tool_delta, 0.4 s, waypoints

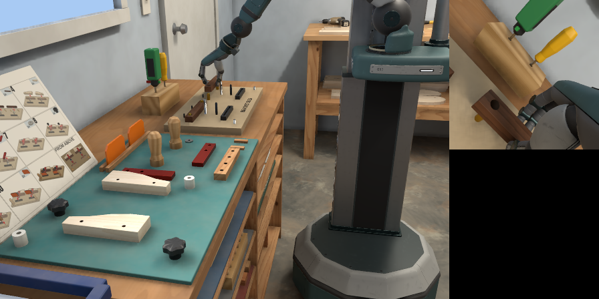R -60 408 1608, 1 99 10, -98 -1 21, 20, tips 15 29 124, 23 64 125, 5 64 125. Base. Camera 1284, -1 39 92, 100 3 0

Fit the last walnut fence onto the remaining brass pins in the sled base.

R495502501500500500485t504530488i498484495m500486494 B500500500
